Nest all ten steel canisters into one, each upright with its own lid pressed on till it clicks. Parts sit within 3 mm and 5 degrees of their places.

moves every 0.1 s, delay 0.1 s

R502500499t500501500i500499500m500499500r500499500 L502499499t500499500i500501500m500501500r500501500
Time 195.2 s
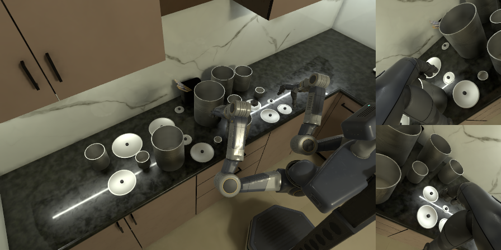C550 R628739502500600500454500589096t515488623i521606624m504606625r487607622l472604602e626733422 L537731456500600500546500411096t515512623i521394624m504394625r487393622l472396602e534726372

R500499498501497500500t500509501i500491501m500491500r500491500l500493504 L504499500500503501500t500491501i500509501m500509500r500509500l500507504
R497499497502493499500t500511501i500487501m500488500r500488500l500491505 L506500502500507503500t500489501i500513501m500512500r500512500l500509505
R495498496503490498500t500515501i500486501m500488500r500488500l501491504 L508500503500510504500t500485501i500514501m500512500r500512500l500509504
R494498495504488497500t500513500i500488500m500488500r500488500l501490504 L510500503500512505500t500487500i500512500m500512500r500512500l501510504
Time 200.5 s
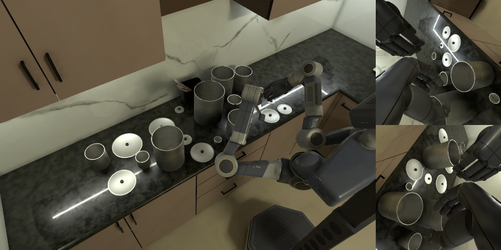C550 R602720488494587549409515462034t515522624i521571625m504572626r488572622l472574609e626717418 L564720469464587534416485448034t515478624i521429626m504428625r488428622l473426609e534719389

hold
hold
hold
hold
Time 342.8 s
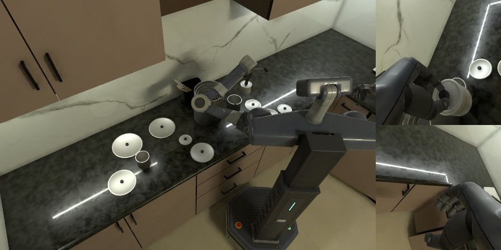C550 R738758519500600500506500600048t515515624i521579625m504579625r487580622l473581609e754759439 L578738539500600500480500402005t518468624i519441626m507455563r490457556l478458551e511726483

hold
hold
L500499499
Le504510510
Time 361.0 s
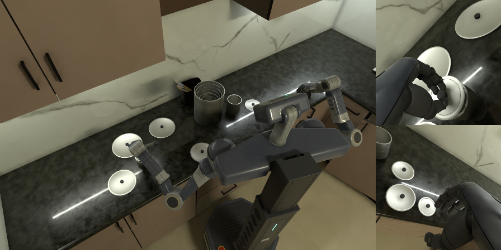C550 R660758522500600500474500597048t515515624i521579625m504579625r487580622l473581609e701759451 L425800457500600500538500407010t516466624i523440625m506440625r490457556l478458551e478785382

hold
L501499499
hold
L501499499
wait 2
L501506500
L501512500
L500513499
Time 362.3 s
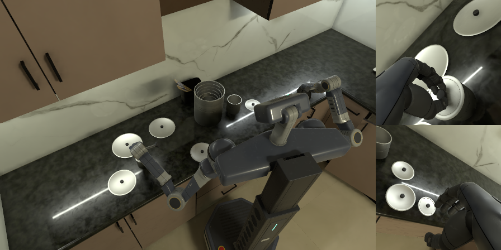C550 R661758522500600500474500597048t515515624i521579625m504579625r487580622l473581609e701759451 L426804457499600501538501407010t515466624i523441625m506441625r490457556l478458551e481787382

hold
L500505499
L500500499
L500499499
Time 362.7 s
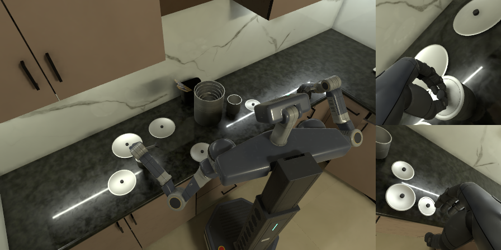C550 R661758522500600500474500597048t515515624i521579625m504579625r487580622l473581609e701759451 L426804457499600500538501407010t515466624i523441625m506441625r490457556l478458551e481787382

hold
hold
L501490499
L501478499e490488498
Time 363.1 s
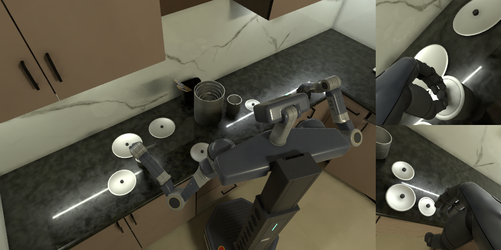C550 R660758522500600500474500597048t515515624i521579625m504579625r487580622l473581609e701759451 L426804457500600500538500407011t515466624i523441625m506440625r490457556l478458551e480787382

L502464501e484481498
L505457503e481479501
L511451507e480477505
L517450511e480475508
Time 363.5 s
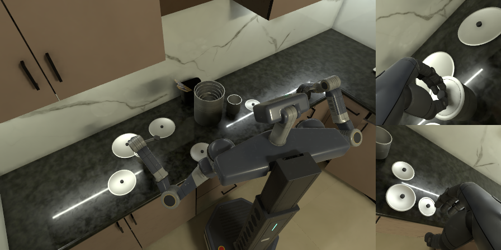C550 R660758522500600500474500597048t515515624i521579625m504579625r487580622l473581609e701759451 L427788458500600500538500407011t515466624i523441625m506440625r490457556l478458551e475780382

L523453515e481475511
L527458519e482476514
L531463522500502500500e483478517
L535467525500504500500e484478521
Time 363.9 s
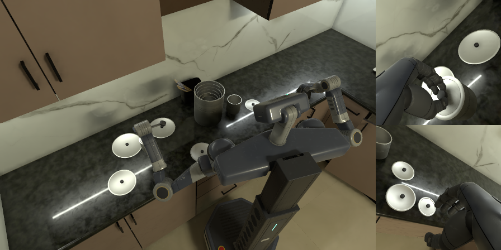C550 R660758522500600500474500597048t515515624i521579625m504579625r487580622l473581609e701759451 L437769466500600500537500407011t515466624i523441625m506440625r490457556l478458551e466770386

L537469526500504499500e486478524
L537470526500503499500e487476527
L537471526500502500500e489477530
L537471526500502500500e489469526
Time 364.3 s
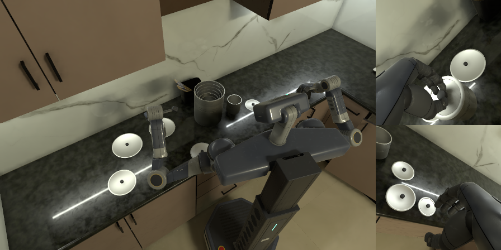C550 R660758522500600500474500597048t515515624i521579625m504579625r487580622l473581609e701759451 L454756478500600500532500405011t515466624i523441625m506440625r490457556l478458551e460760397

L537471526500502500500e490462521
L537472526501502500500e494464526
L537472527501503500500e498467532
L538474527e500463531
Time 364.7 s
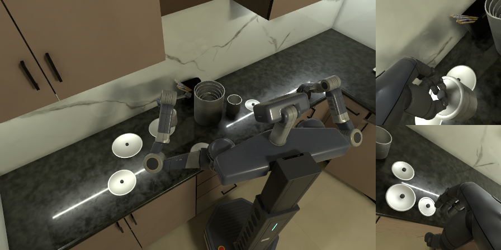C550 R660758522500600500474500597048t515515624i521579625m504579625r487580622l473581609e701759451 L470743491500600500529500404011t515466624i523441625m506440625r490457556l478458551e456745408

L539476527500502500500e504465531
L540478528500503499500e508470535
L540480529500503499500e512476539
L540482529501502500500e516482542
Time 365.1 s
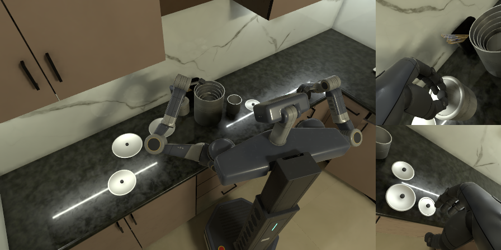C550 R660758522500600500474500597048t515515624i521579625m504579625r487580622l473581609e701759451 L487734504500600499525499403010t515466624i523441625m506440625r490457556l478458551e458730423

L541485529501502500500e521489546
L542487529500502500500
L542489530500502500500
L542491530501502500500
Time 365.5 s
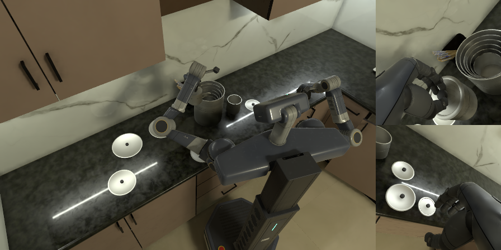C550 R660758522500600500474500597048t515515624i521579625m504579625r487580622l473581609e701759451 L506728518500600499522499403010t515466624i523441625m506440625r490457556l478458551e467723443

L542495529501503500500
L542497529501503500500e531489530
L542499530501502500500e533490528
L542502530501502500500
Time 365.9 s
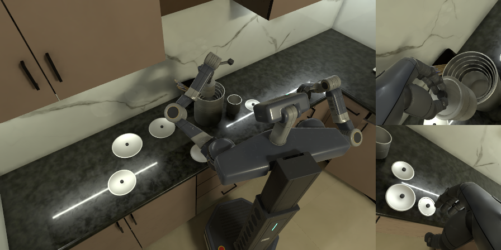C550 R661758522500600500474500597048t515515624i521579625m504579625r487580622l473581609e701759451 L525726532500600499519499402011t515466624i523441625m506440625r490457556l478458551e480717457

L542504530501502500500
L542506530501502500500
L541507529501503500500
L540509529501503500500
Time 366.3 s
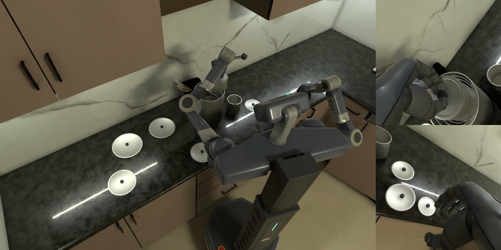C550 R661758522500600500474500597048t515515624i521579625m504579625r487580622l473581609e701759451 L544729546500600499515499401010t515466624i523441625m506440625r490457556l478458551e497715469

L539513529501503500500
L538519527501504500500
L535526525501504500500
L530533523
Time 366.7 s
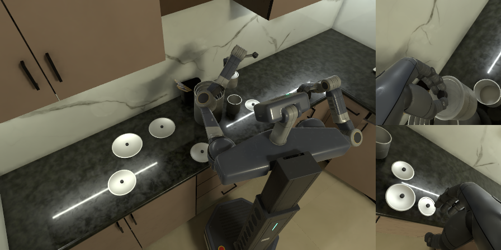C550 R661758522500600500474500597048t515515624i521579625m504579625r487580622l473581609e701759451 L562736559500600499510499400010t515466624i523441625m506440625r490457556l478458551e516717477

L524540518501502500500
L518545513501502500500e515521504
L511548509501502500500e506523503
L506548505501502499500e501525504
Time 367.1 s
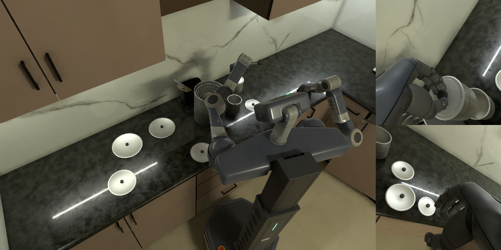C550 R661758522500600500474500597048t515515624i521579625m504579625r487580622l473581609e701759451 L572755567499600499507500400011t515466624i523441625m506440625r490457556l478458551e528725480

L502542501e497523503
L500533499500501500500
L500523498500501500500
L500514497
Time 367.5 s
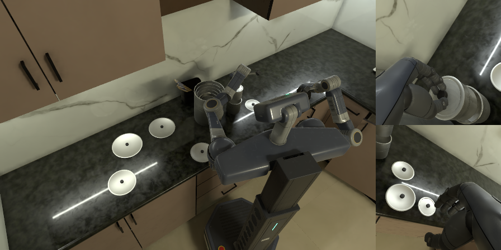C550 R661758522500600500474500597048t515515624i521579625m504579625r487580622l473581609e701759451 L574773569500600499505499400011t515466624i523441625m506440625r490457556l478458551e527734480

L499505498
hold
hold
hold
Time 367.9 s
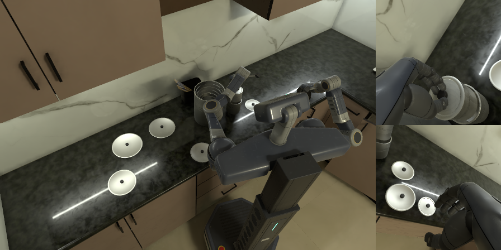C550 R661758522500600500474500597048t515515624i521579625m504579625r487580622l473581609e701759451 L574776568500600500505500400010t515466624i523441625m506440625r490457556l478458551e526737480

hold
hold
L498498497
hold
L498498498
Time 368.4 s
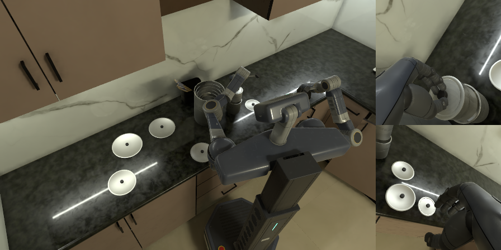C550 R661758522500600500474500597048t515515624i521579625m504579625r487580622l473581609e701759451 L574776568500600500505500400010t515466624i523441625m506440625r490457556l478458551e526737480

Lm499511495
hold
hold
hold
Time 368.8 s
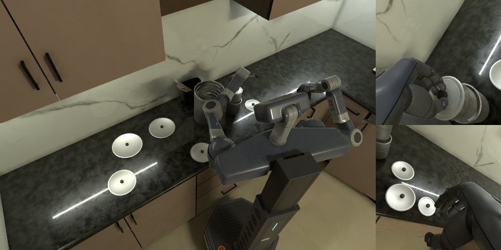C550 R661758522500600500474500597048t515515624i521579625m504579625r487580622l473581609e701759451 L573776568500600500505500400010t515466624i523441625m505441625r490457556l478458551e526737480

hold
L498500499
L498502500
L498508500
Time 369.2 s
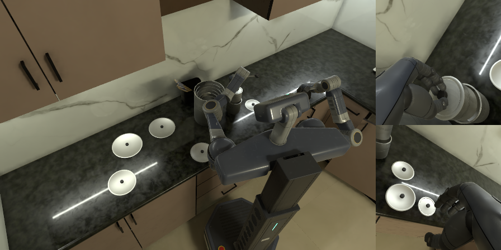C550 R661758522500600500474500597048t515515624i521579625m504579625r487580622l473581609e701759451 L573776569500600500505500400010t515466624i523441625m505441625r490457556l478458551e526737480

L499513499
L499516498501501500500
L500517497
L500523497501500501500
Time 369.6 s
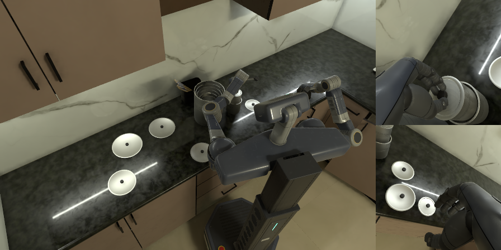C550 R661758522500600500474500597048t515515624i521579625m504579625r487580622l473581609e701759451 L573783569500600500504500400010t515466624i523441625m505441625r490457556l478458551e525740480

L500528497502500501500e501513500
L501529497502500501500e501513499
L500527497502500501500e502511500
L500521497
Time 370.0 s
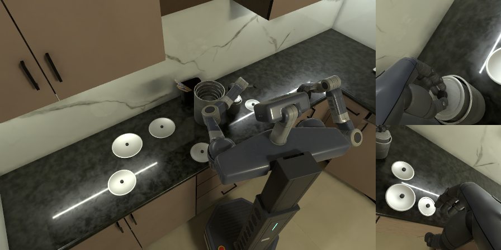C550 R661758522500600500474500597048t515515624i521579625m504579625r487580622l473581609e701759451 L573796568498600502504502400010t515466624i523441625m505441625r490457556l478458551e524746479

L499514498
L499509498
L500506498
hold
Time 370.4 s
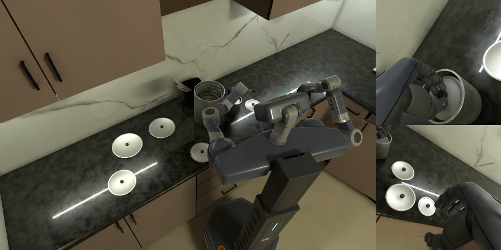C550 R661758522500600500474500597048t515515624i521579625m504579625r487580622l473581609e701759451 L573803568498600503504503400010t515466624i523441625m505441625r490457556l478458551e525750479

hold
hold
L499498499t500483495
L499496499
L500495499
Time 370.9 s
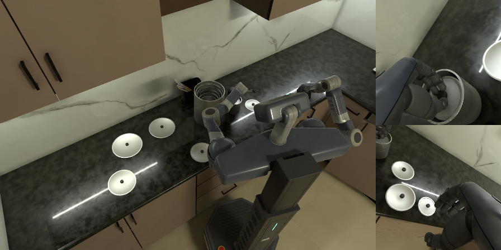C550 R661758522500600500474500597048t515515624i521579625m504579625r487580622l473581609e701759451 L573803568498600503504503400010t515466624i523441625m505441625r490457556l478458551e525750479

L500496499
L499499499
L499502499
hold
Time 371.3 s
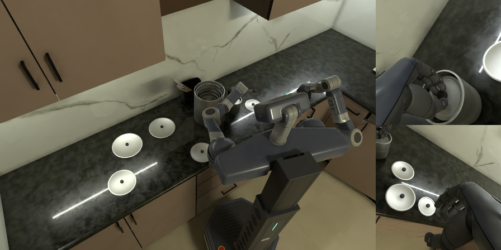C550 R661758522500600500474500597048t515515624i521579625m504579625r487580622l473581609e701759451 L574803569498600503504503400010t515466625i523441625m505441625r490457556l478458551e525750479

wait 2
Rt500499500i500501500m500501500
Rt500493501i500508501m500505500r500494498l500499500
Rt500484501i501514501m500514501r501474487l502483498
Rt500477499i502522499m501522500r502463467l506463483
Rt500479498i502519498m502522500r503468453l506459461
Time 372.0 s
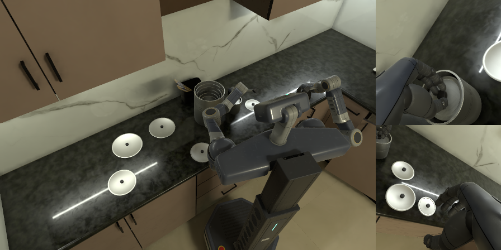C550 R661758522500600500474500597061t515509625i521586626m504584626r487571618l473577609e701759451 L574803569498600503504503400010t515466625i523441625m505441625r490457556l478458551e525750479

Ri502513498m502515499r501486461l502476457
Ri501505499r501497477l501494468
Rl500502487
Rr500501497l501500497
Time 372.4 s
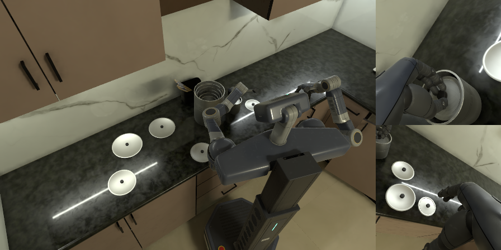C550 R661758522500600500474500597096t515488623i524606624m506606626r490540570l478538565e701759451 L574803569498600503504503400010t515466624i523441625m505441625r490457556l478458551e525750479

Rr500500498l501500498 L499498499
hold
Rr500500499 Lt501482494i499508498
Rl500500499
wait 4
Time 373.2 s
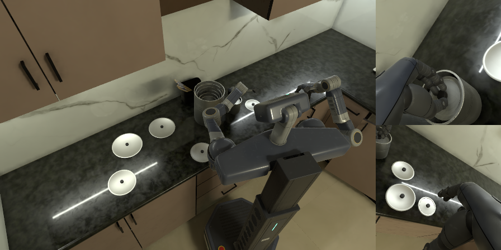C550 R661758522500600500474500597096t515488623i524606624m506606625r490540566l479539560e701759451 L574803569498600503504503400010t515466625i524441625m505441625r490457556l478458551e525750479

R500509506t500505501i500495501m500495500 L499500498t500487496i499506498m500507496
R501520515t500512501i500488501m500488500 L499501498t500496499i500502499m500502499
R502530524500501500500i500487501 L499500498t500501500i500499500m500499500
R502536530t500513500i500489500m500488500 L499498498t500503500i500498500m500498500
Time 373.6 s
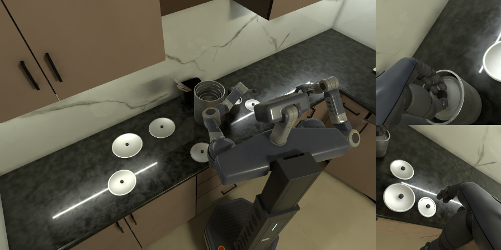C550 R661764527500600500474500597087t515496624i524597626m506598625r490540566l479539560e700762452 L574803569498600503504503400011t515467625i524441625m505440625r490457556l478458551e525750479

R502540533500501500500t500513500i500489500m500488500e490517507 L499488498t500504500i500497500m500497500
R503541533501502500500t500514500i500489500m500488500e490515507 L499476498t500505500i500496500m500496500
R503541533t500507500i500489500m500488500 L499461497500500500500t500509500i500490500m500491500r500500503l500502504
R503541533t500505500i500496500m500495500 L497452496t500507500i500492500m501492500r500501504l500501503
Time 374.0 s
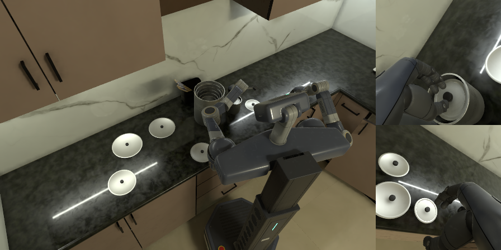C550 R663782542500600499476501597057t515511624i524583626m506584625r490540566l479539560e695769455 L573796568498600503504503400020t515471625i524436625m505436626r490457556l478458551e524748479

R503541534501501499500t500503500i500496500m500495500 L493448493m501495500r500502507l501503504
R503541534501502499500t500504500 L488449489l501501504e486474500
R503539532t500508499i500494499m500495499r500500499l500500499 L482452483r500500503l501501504e480477499
R502535528501501500500t500501500i500499500m500499500r500500501l501500500 L476455478r500500502e473483495
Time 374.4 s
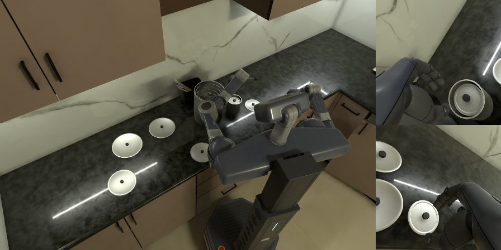C550 R664801558500600499478501597048t515515624i524578626m506578625r490540566l479539560e689775461 L570773565497600503504503400032t515477625i524429625m506429626r490459563l479461557e520738480

R502525520 L470462473r500500502l500500502e467487492
R501515513r500500501 L466469470499499500500e462490487
R500506506m500501500 L463477467499497500500r500501501e463493486
L462482465499496499500r500501501e462497483
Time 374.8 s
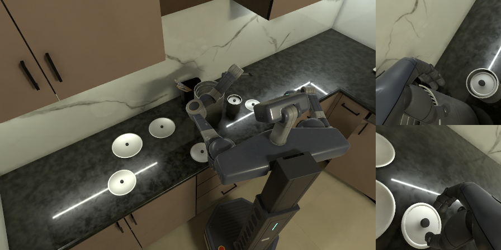C550 R665811566500600499478501598046t515516624i524577626m506577625r490540566l479539560e685777466 L556758553497600503505503400033t515478625i524429625m506429626r490459565l479461559e505732476

L460487464499496499500e462500480
L459490463499497499500e464502478
R500499499 L459491464499497500500e464502474
L460491464499498500500e467503473
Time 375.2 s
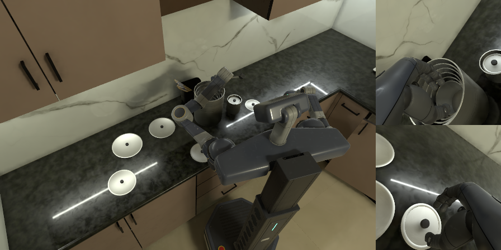C550 R665811566500600500478500598047t515516624i524577626m506578625r490540566l479539560e685777466 L539752538498600503511503401033t515478625i524429625m506429626r490460566l479461559e487731466

L460491463499498499500e468504470
L459492463499498499500e470505468
L459492463499498500500e473506467
L459491464499498500500e475506465
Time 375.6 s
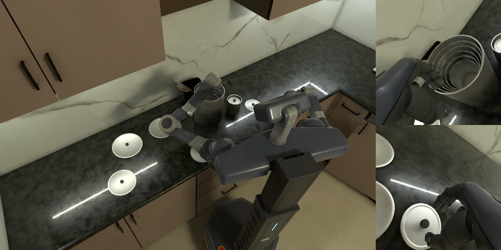C550 R665811566500600500478500598047t515516624i524577626m506578625r490540566l479539560e685777466 L521748522498600502514503401033t515478625i524429625m506429626r490460566l479461559e472733452

L459491464499498499500e477506464
L460491464499498499500e480506463
L460492464499498499500e483507461
L460491464499498500500e486505461
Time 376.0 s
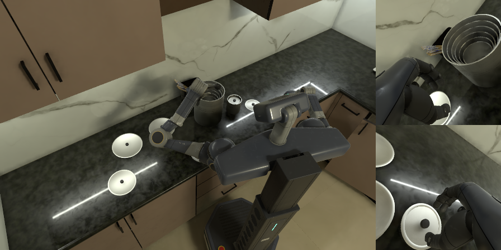C550 R665811566500600500478500598047t515516624i524577626m506578625r490540566l479539560e685777466 L504745506499600502517502401033t515478625i524429625m506429626r490460566l479461559e462736436

L460491464499498500500e486497453
L460491464499498500500e490497453
L460490464499498500500e493498452
L460491464499498499500e497497452
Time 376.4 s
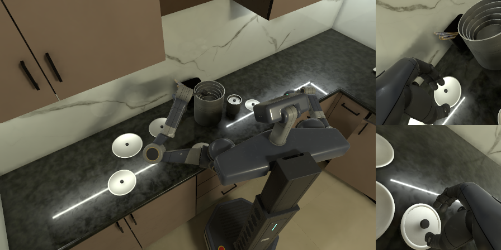C550 R665811566500600500478500598047t515516624i524577626m506578625r490540566l479539560e685777466 L486741491499600501520501402033t515478625i524429625m506429626r490460566l479461559e456736415

L460491464500497499500e500500456
L461492464500497500500
L465498468499498500500
L470506473499498500500
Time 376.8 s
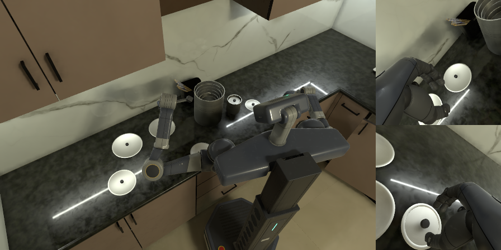C550 R665811566500600500478500598047t515516624i524577626m506578625r490540566l479539560e685777466 L468737475500600501524501403033t515478625i524429625m506429626r490460566l479461559e456738395

L482513483
L493514493500499500500
L499509498
hold
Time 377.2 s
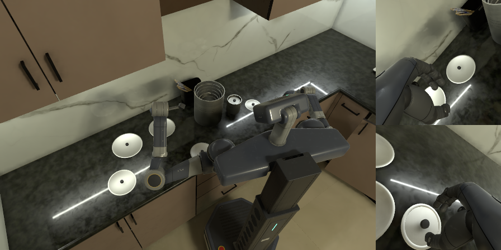C550 R665811566500600500478500598047t515516624i524577626m506578625r490540566l479539560e685777467 L462743469500600500526500403033t515478625i524429625m506429626r490460566l479461559e458744388

hold
hold
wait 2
L501500500
L502500500
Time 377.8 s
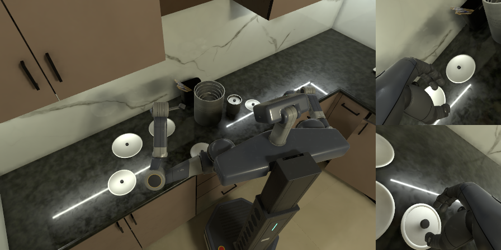C550 R665811566500600500478500598047t515516624i524577626m506578625r490540566l479539560e685777466 L462743469500600500526500403033t515478625i524429625m506429626r490460566l479461559e458745388

hold
R499499499
hold
L500500499
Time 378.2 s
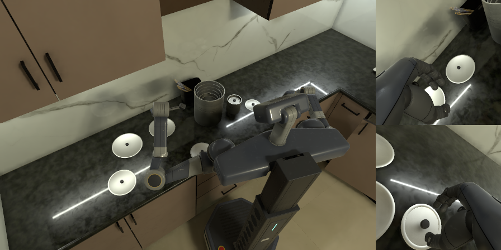C550 R665811566500600500478500598047t515516624i524577626m506578625r490540566l479539560e685777466 L462743469500600500526500403033t515478625i524429625m506429626r490460566l479461559e458745388

R501504499t500505500i500495500m500495500
R501513499
R501518499t500505500i500494500m500495500e497504497
R501519499t500504500i500494500m500495500
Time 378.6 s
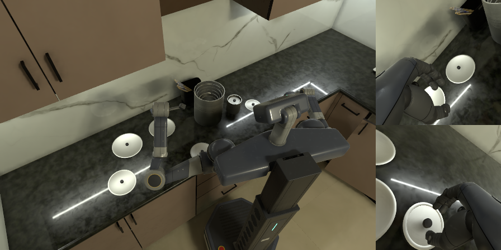C550 R665815566500600500478500598039t515520624i524573626m506574625r490540566l479539560e685778466 L462743469500600500526500403033t515478625i524429625m506429626r490460566l479461559e458745388

R501516499t500504500i500494500m500495500
R500511499t500504500i500494500m500495500
R500506499t500504500i500494500m500495500
Rt500504500i500494500m500495500
